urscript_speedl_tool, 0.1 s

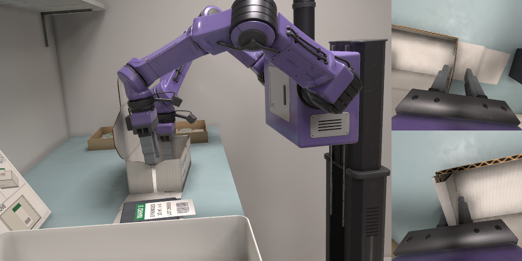R -114 366 1243, -1 100 0, -8 0 -100, 13. L -133 282 987, 10 100 0, -7 1 -100, 40. Base. Camera 391, -2 22 98, 100 7 0

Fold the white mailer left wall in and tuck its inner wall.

speedl(in_tool([0.001, -0.003, 0.006, -0.19, 0.00, 0.01]), a=5) # right
rq_move(254) # right
speedl(in_tool([0.005, 0.195, -0.086, 0.63, -0.11, 0.03]), a=5) # left
rq_move(236) # left
set_base([0.000, 0.000, 0.00])
